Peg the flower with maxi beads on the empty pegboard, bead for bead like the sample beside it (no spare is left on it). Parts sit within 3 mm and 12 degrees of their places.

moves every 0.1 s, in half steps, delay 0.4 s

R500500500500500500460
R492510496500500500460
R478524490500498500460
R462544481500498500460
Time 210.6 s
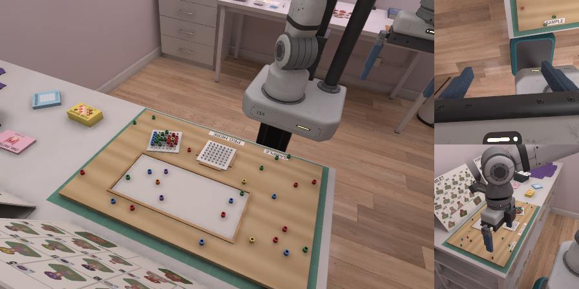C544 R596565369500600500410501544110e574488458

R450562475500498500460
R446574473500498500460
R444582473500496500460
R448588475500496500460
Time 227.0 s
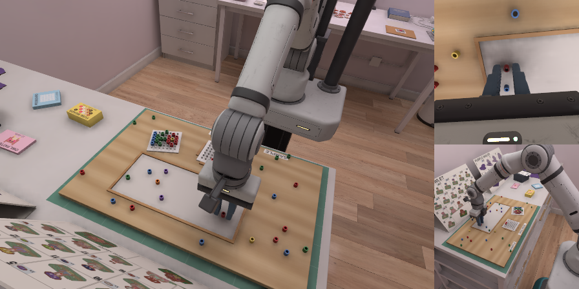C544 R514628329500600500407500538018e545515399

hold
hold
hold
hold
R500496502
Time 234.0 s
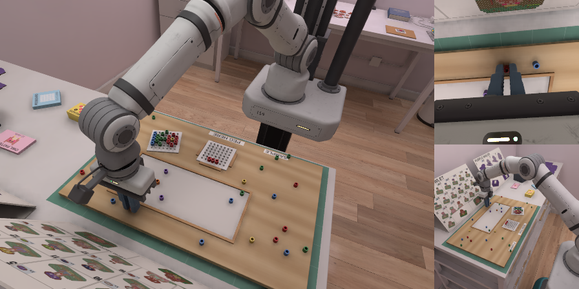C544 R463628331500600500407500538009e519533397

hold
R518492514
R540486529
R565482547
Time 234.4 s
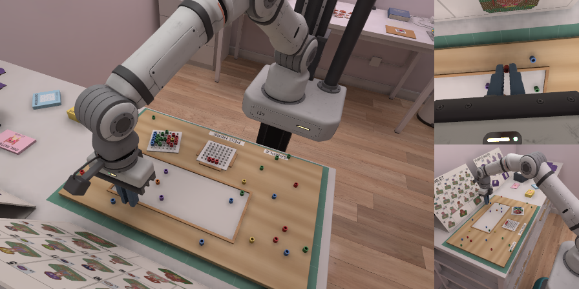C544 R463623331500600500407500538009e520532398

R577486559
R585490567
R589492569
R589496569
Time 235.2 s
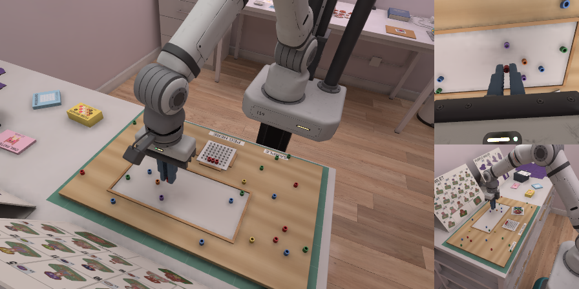C544 R486620349500600500407500538009e536509412

R567512551
R547512535
R528510522
R512512510
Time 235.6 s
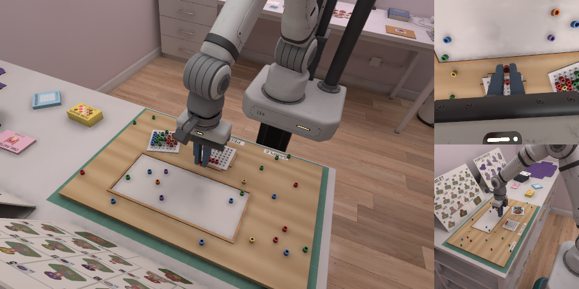C544 R504621362500600500407500538009e546500422

R504514504
R500514500
R498512498
R498508498
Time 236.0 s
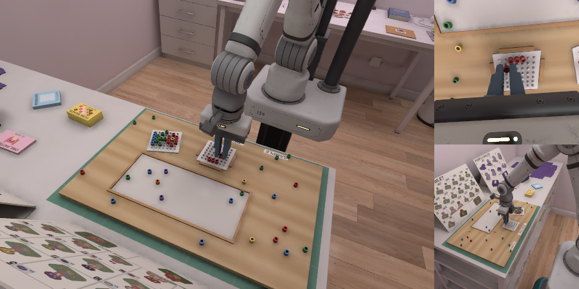C544 R513623369500600500407500538009e549498424

R500504500
R500502500
R500502500500500500509
hold
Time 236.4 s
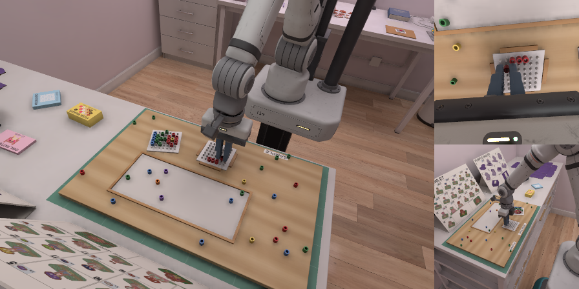C544 R513626369500600500407500538009e548499423

hold
hold
hold
hold
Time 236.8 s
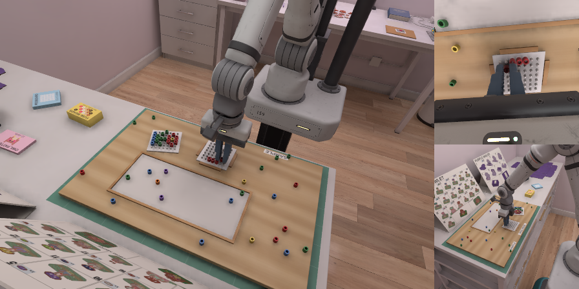C544 R513626369500600500407500538010e547499422

R512494490
R524486476
R535484457
R543488447
R547496445
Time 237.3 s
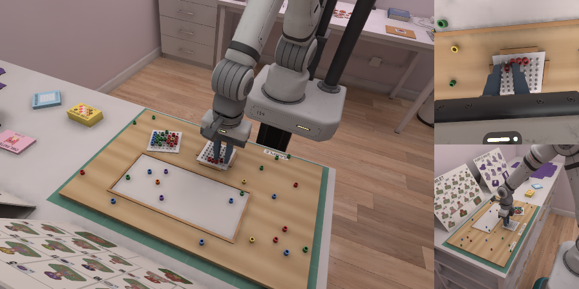C544 R513626369500600500407500538018e548499422

R543502451
R533506463
R522508478
R510506488
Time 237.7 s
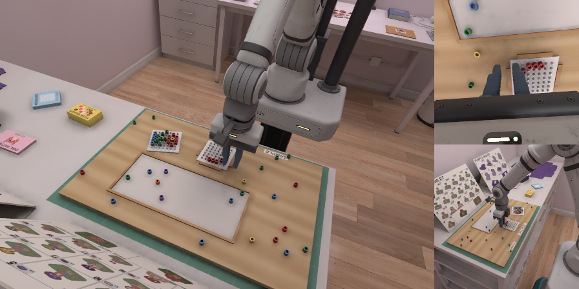C544 R521624360500600500407500538018e552500419

hold
R500498500
hold
hold
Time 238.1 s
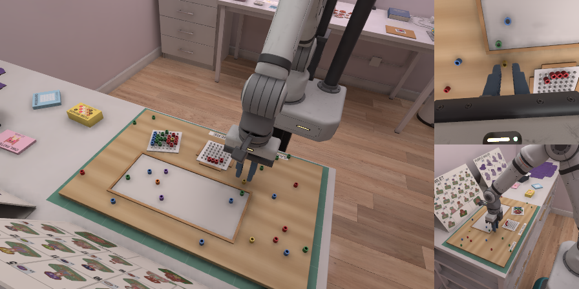C544 R527625353500600501407500538018e553502415

hold
R500510500
R500520500
R500518500
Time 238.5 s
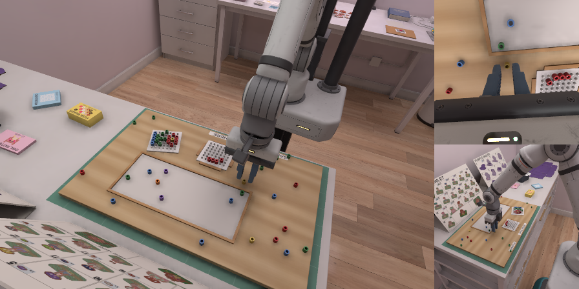C544 R527625353500600500407500538018e553501415

R500510500
hold
hold
R500500500500500500490
hold
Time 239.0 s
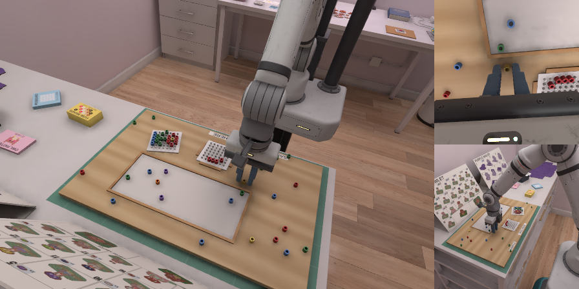C544 R527628353500600500407500538018e552503413

hold
hold
hold
hold
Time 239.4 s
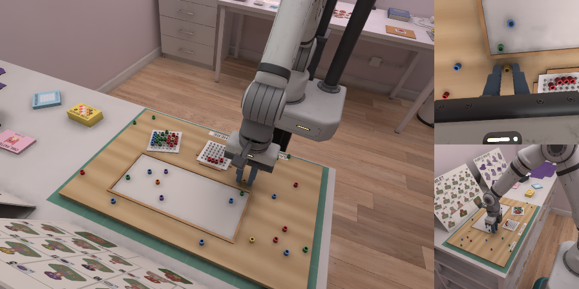C544 R527628353500600500407500538017e552503413

R500496500
R500478500
R500464502
R500470502
hold
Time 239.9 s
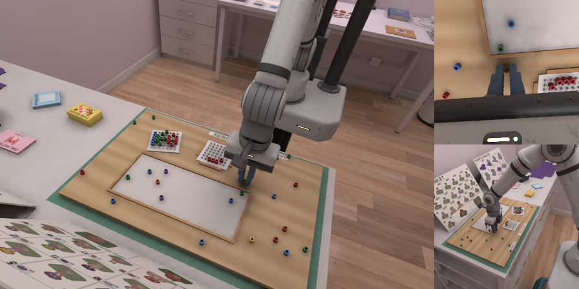C544 R527628353500600500407500538009e552503413

hold
hold
R486492514
R468486530
